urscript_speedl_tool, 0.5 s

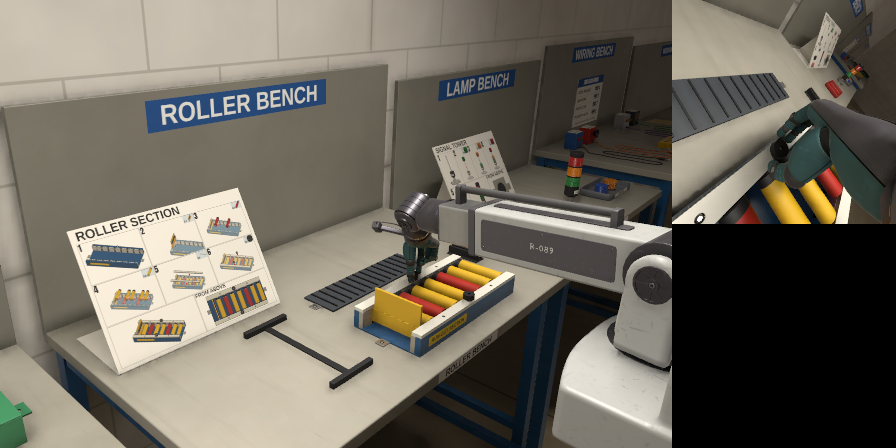R 197 634 1337, 0 100 1, 32 -1 95, 37, tips 15 22 122, 24 74 123, 6 74 123, -8 31 78, -18 32 70. Base. Camera 704, 0 35 94, 100 -1 0

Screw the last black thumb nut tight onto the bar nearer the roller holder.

speedl(in_tool([0.000, 0.002, 0.001, 0.00, 0.00, 0.00]), a=5)
rq_move(190)
set_thumb([0.000, 0.017, 0.000])
set_index([0.000, -0.011, 0.000])
set_middle([0.000, -0.014, 0.000])
set_ring([0.000, 0.000, 0.000])
set_little([0.000, 0.000, 0.000])
set_base([0.000, 0.000, 0.000])
